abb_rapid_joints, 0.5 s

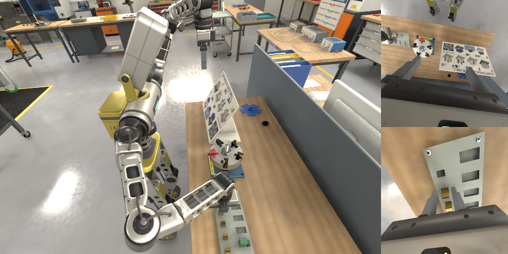R joints 74 71 -92 111 -101 76 -54, 385 -328 925, 0 0 -100, 100 9 0, 33. L joints 158 20 -114 79 150 -107 55, 329 90 1393, 0 0 -100, 0 100 0, 110. Torso joints 484. Base. Camera 325 -647 1688, -8 74 -67, 100 4 -7
T_ROB_R: MoveAbsJ [74.1,70.9,-91.6,110.6,-100.9,76.3,-54.0], vmax, fine, tool0;
T_ROB_R: g_MoveTo 33.0;
T_ROB_L: MoveAbsJ [157.6,19.7,-113.5,78.9,150.3,-107.3,55.1], vmax, fine, tool0;
T_ROB_L: g_MoveTo 110.0;
Set_torso [483.9];
Set_base [0.0,0.0,0.0];

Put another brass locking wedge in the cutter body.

T_ROB_R: MoveAbsJ [74.3,71.1,-91.4,110.8,-100.7,76.7,-54.0], vmax, fine, tool0;
T_ROB_R: g_MoveTo 0.0;
Set_base [-0.1,0.0,0.0];
